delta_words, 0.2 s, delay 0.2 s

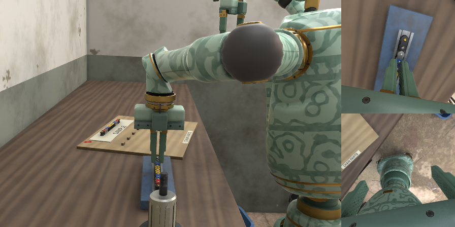R 212 33 1343, 0 100 0, 59 0 81, 110. L -17 304 830, 0 100 1, 100 0 7, 6. Camera 1205, 1 23 97, 100 -5 0

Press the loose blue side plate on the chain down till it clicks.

R right 0 L down 6 near 1 open 2
